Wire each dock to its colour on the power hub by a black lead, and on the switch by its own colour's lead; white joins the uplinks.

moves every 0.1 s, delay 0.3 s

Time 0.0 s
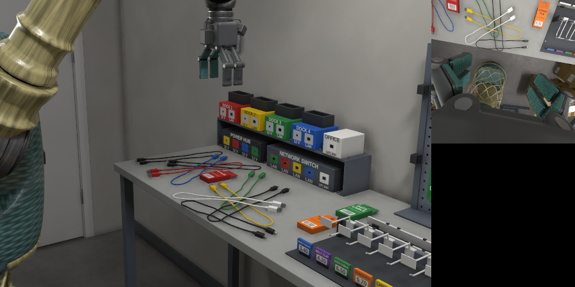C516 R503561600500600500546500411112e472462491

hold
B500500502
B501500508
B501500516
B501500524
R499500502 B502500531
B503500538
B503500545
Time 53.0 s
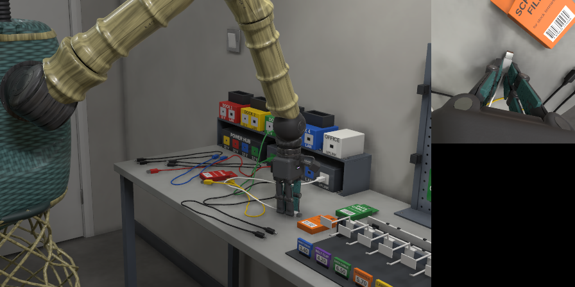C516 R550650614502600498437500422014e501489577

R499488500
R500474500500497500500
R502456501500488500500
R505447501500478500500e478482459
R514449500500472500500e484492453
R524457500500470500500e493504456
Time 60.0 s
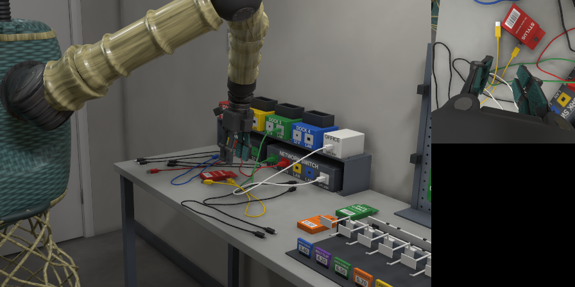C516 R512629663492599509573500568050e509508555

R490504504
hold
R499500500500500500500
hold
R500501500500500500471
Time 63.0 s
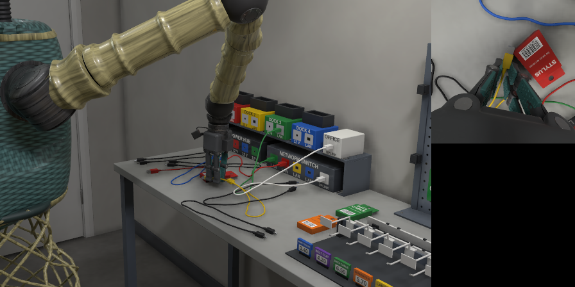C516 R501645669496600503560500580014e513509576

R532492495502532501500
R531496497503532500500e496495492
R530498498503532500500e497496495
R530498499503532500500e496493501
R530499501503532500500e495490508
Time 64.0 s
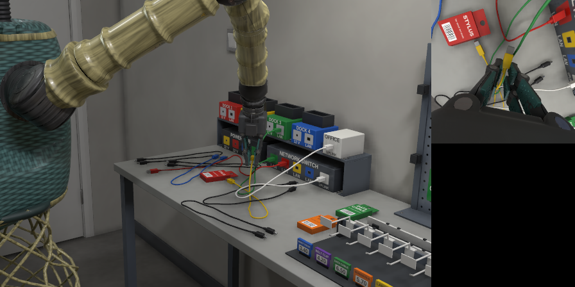C516 R530631667503599516597500477014e507499566

R531520520502531497500e499498554
R530529520502527497500e503508556
R524529516502516498500
R515522511
R506511504
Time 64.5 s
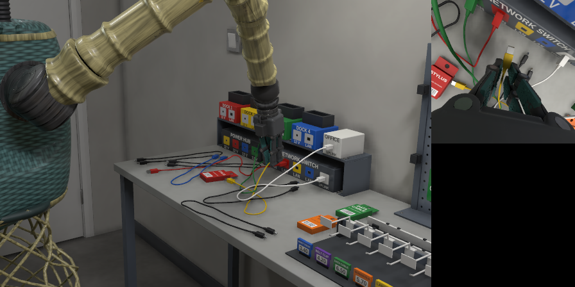C516 R546635675516598514568499426014e505495588

hold
hold
hold
R500500501
R502500502
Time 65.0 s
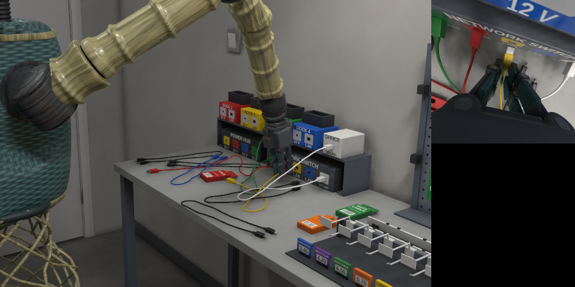C516 R554644680520597513556500417014e507500599

R503499503
R504499503
R504499503
R504500503
R504500504
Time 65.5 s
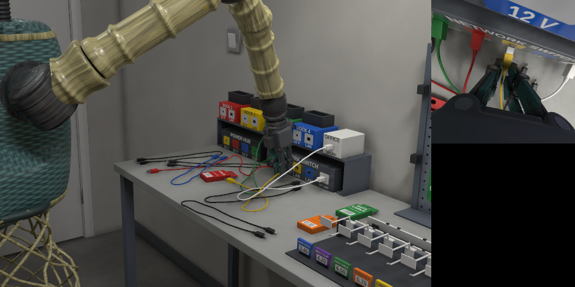C516 R555644681519597513557500418014e507500600

R505500504
R506500505
R506500505
R507500506
R508501506
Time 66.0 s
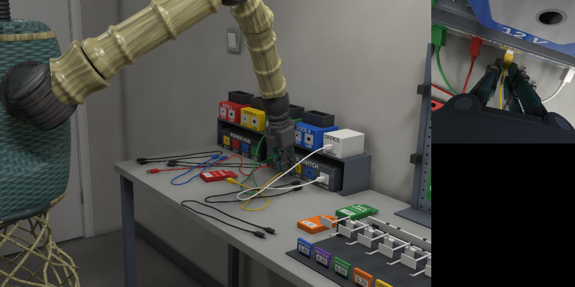C516 R557644682519597513556500417014e508502600

R508501506
R507500506
hold
hold
R504501503
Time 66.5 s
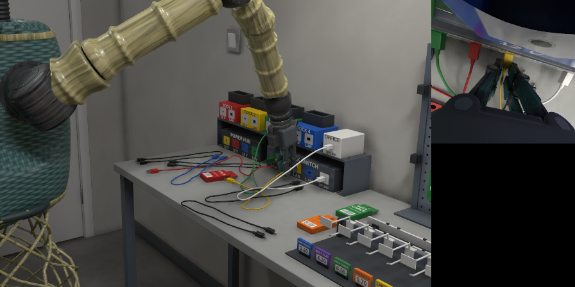C516 R558644683519597512557500417014e509503600

R501501501501500499514
R500501501
hold
R499500500
R499497499
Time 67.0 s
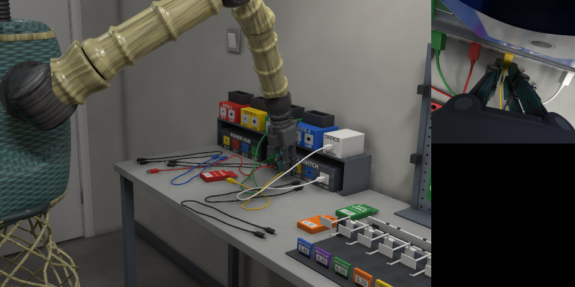C516 R558644683519597513556500417017e508503600

R497489498e497494492
R493479496e494488487
R487472490499501501500e490480483
R484472484498503502506e488479481
R493485480497505504500e495491481
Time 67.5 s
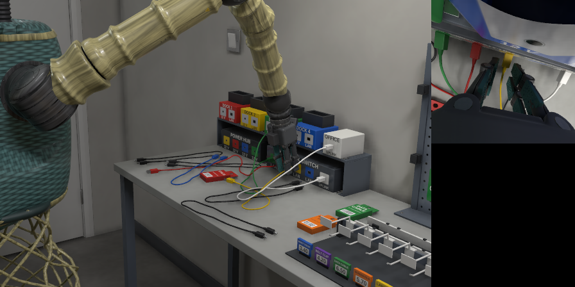C516 R557641682519597513556500417028e508501599

R505498478497507505500e504504483
R513505480497507505500
R512506485498505503500
R507503493
hold
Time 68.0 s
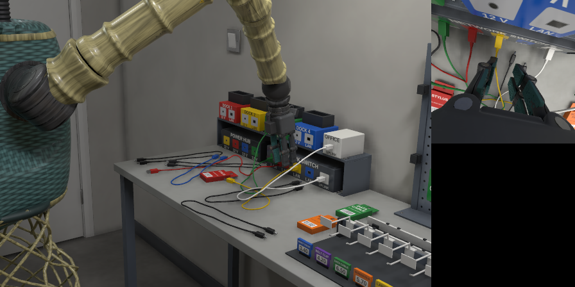C516 R555633673515599508549500413034e505495590

hold
R500508500500500500486
R501517500
R501529500e509516510
R500535500e511520513
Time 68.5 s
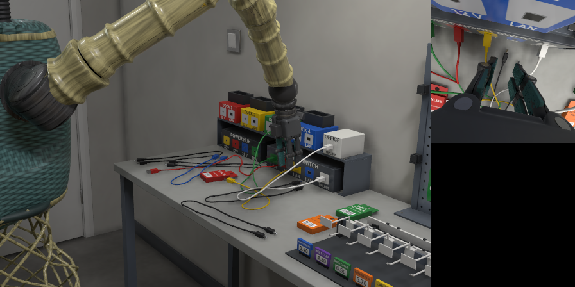C516 R558634670513599506547500411034e506497588

R500528500
R500515500500500500500
hold
R499500501
R500500501500500500480
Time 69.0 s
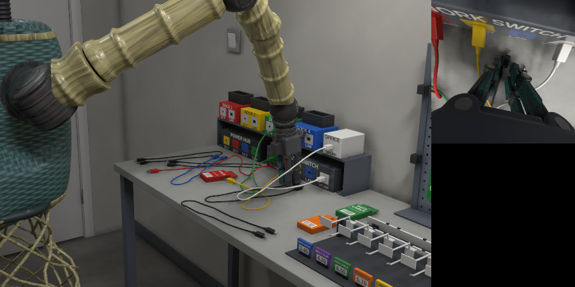C516 R558649670513599506546500411020e510505593

hold
hold
hold
hold
hold
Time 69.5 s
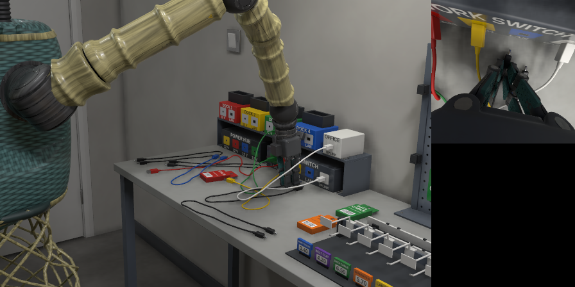C516 R558649670512599506546500411011e511505594

R499489500
R499475500
R496457498e488478480
R491446495500499500500e484472473
R486442494e480469472
R481446497500498500500e478470476
R473456508e479474489
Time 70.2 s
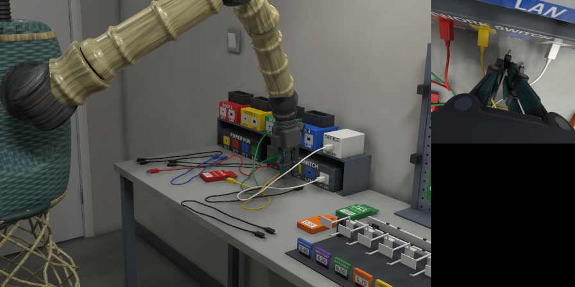C516 R557639670513599506546500411011e508500589

R465467520499498501500e481477505
R460481533499498501500e485482522
R458491542499498500500e488487533
R460497548500498500500
R463501550501497500500
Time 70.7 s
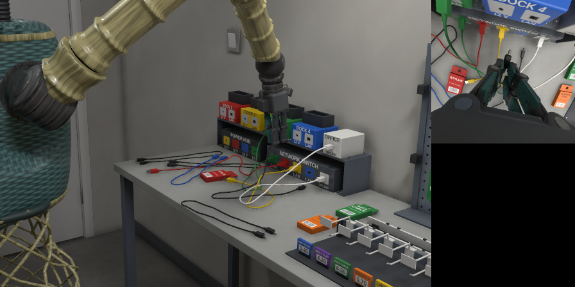C516 R545613672513599507549500413011e497484581

R468503552e493501545
R471506554500498501500e496506546
R476510554500498501500e497510547
R481515551501498500500e498514546
R491526542501498500500
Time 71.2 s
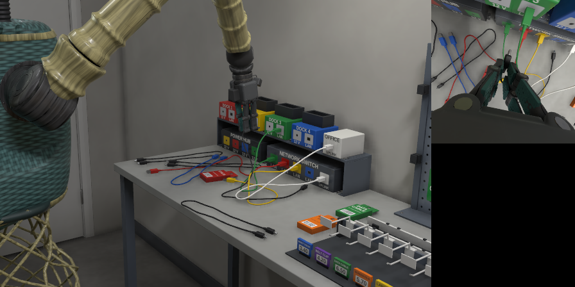C516 R524612697513599507553499415011e490480603

R503538531501498500500
R513550521e514535532
R518553514501499499500e516537526
R515542509501499499500
R510526505
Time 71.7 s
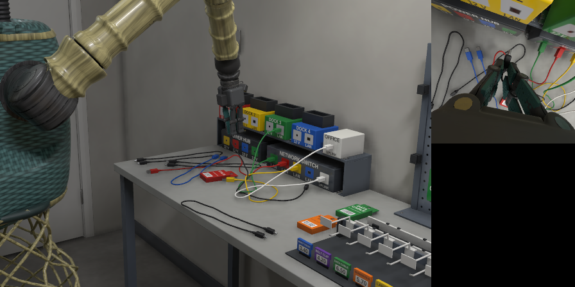C516 R517624721512599507556499417011e490489628

R505511501
hold
hold
hold
hold
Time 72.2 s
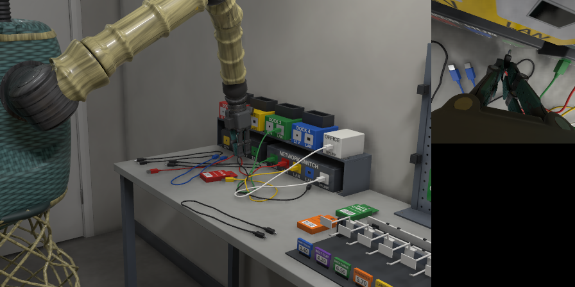C516 R523642726512599508557500418011e496503637

hold
R501499501
R503499502
R504499503
R504499504
R504499503
R503500503
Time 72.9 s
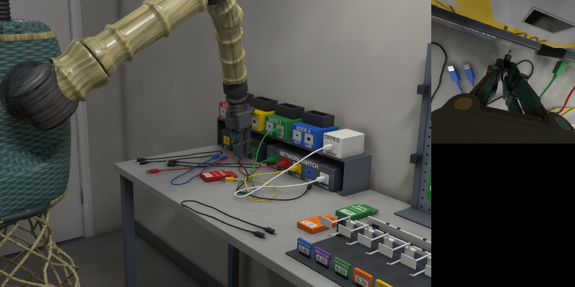C516 R524642727512599508557499418011e496503637

R504500503
R505499503
R506499504
R506500504
R507500505
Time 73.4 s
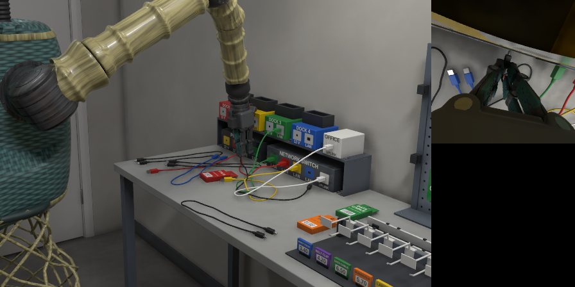C516 R525642728512599508557499418011e497504638

R507500505
R506500505
hold
hold
R507500504
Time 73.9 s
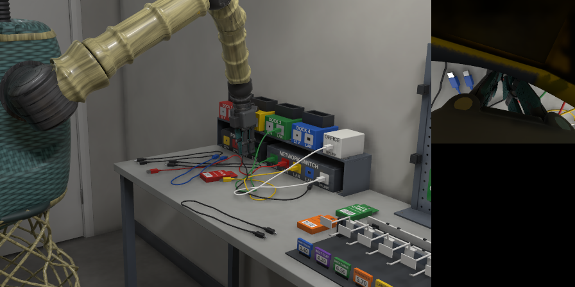C516 R527642729512599507557499418011e497506638

hold
hold
R504500503
R501500501502500499517
R500500500
hold
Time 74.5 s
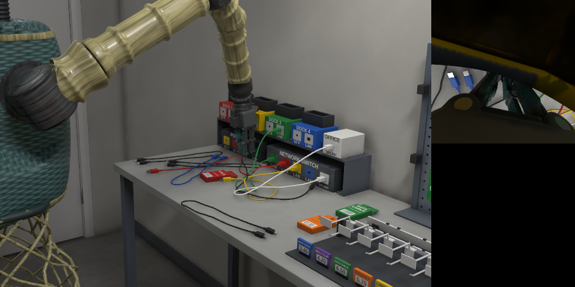C516 R527642729511599507557499418011e498506638

hold
hold
R498492499
R495480497e497488491
R487469491499494500500e497480480
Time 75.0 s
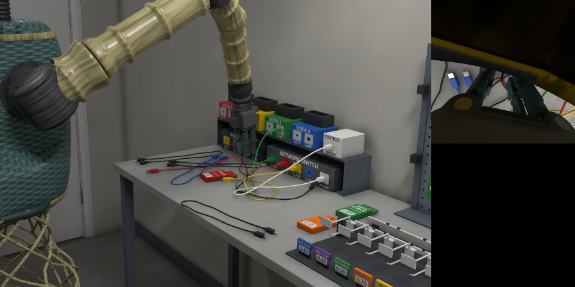C516 R527642729512599509557500418028e497505637

R478464485499486501522e498477471
R476468482499478501500e503482464
R479475482499471501500
R484484481498468502500
R488489479497467502500
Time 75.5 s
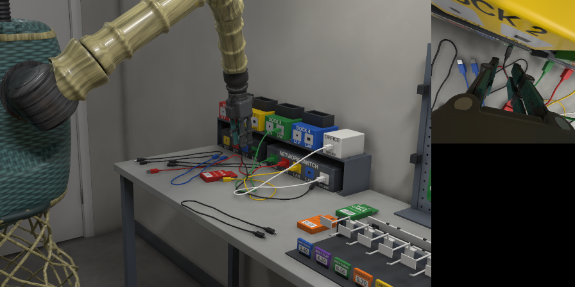C516 R522630725511599509564500423028e496497630

R491494477498467502500e519512463
R494496477498467501500e520516464
R498500476498467501500
R499502477498468501500
R499503478497468500500
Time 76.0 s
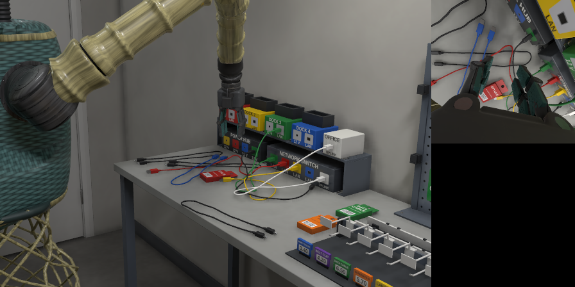C516 R514622714503599510596500471050e503497610

R500503478497467499500e511514477
R500504478498467499500e511516476
R501506477498467499500e509514476
R501505476498467499500e507512478
R501505476498467499500e507512477
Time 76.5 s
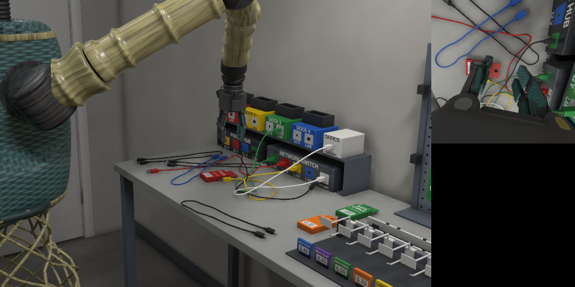C516 R513622702498600506595500532050e510505595

R501506473498468499500
R501509471499468499500
R501513472499472498500
R500517474499477498500e504512478
R500516482499486499500
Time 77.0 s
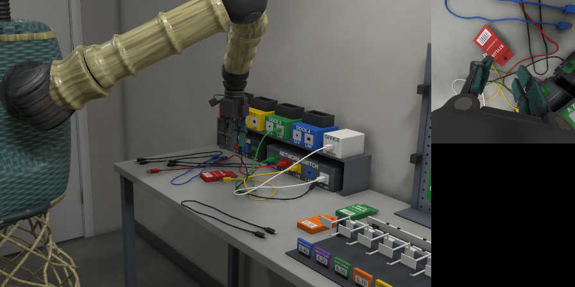C516 R514626688498600501558500581050e515512581

R500513492
R500507499500499500500
hold
hold
hold
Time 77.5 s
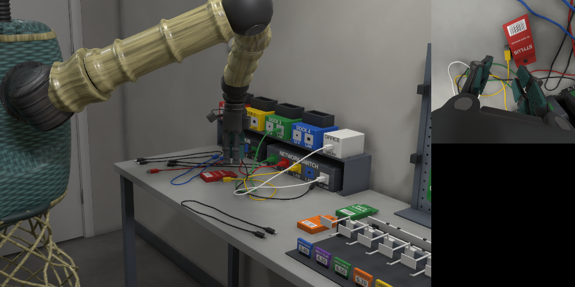C516 R515633677500600500527500596050e517517573

R504503502499497497470
R507506504498492494500
R510509506498485489500
R511511506499480484500e498493519
R510515505500478483500e499496517
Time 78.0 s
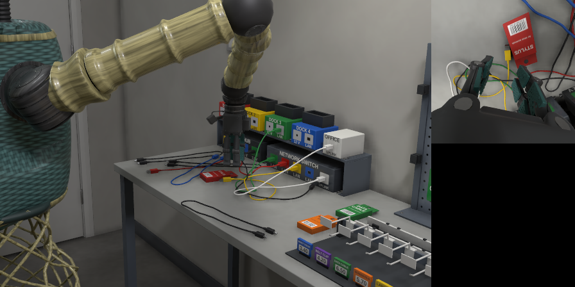C516 R515634677502600500525500597048e517517574

R509520504500479484500e500499517
R506521503500487490500e502505514
R502520501500495496500
R498513501
R495505501
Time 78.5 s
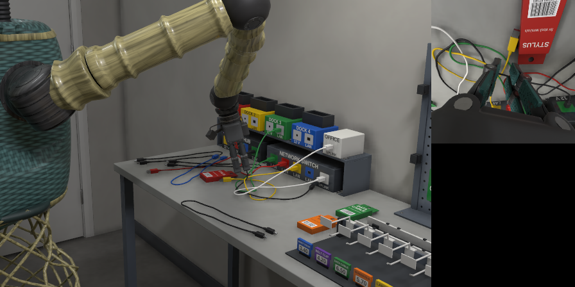C516 R521642680527596503491500600020e516514583

R491502501500500506500
R489502501499500512500
R490503501498500514500e506512490
R491503500498500514500
R493502500499500510500
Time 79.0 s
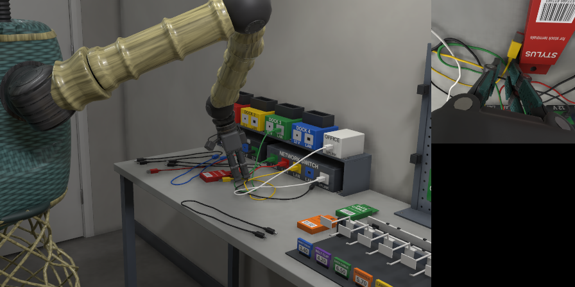C516 R520648681527596504486500599020e517517586

R495501500500500505490
R497501499500500502490
R499501499499500501490
R500501500499500501494
R500501500500500500494
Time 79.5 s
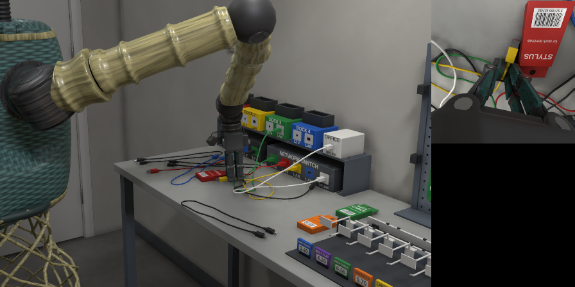C516 R516649681508600501486500599020e519522582

R500500500500500500495
hold
R500501500
hold
hold
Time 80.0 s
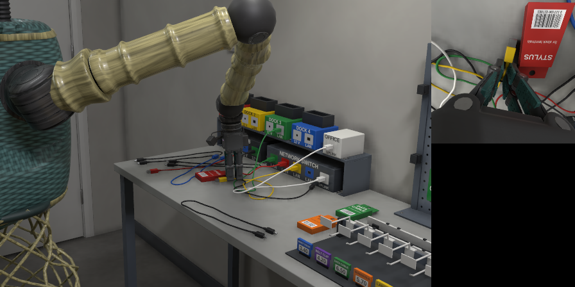C516 R515649681507600501486500599010e519522582

hold
hold
R500498495
R501496491500501500514
R501497493
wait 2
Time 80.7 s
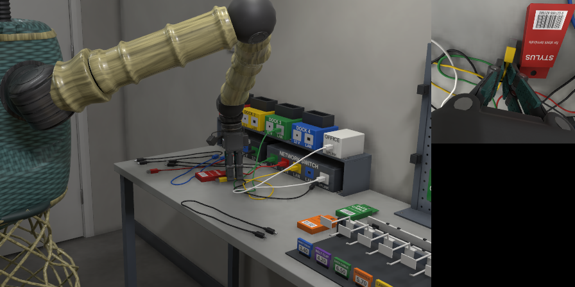C516 R516649679507600501486500599011e519522582

R498499501
R490500499
R483501497
R487502498
R495502500
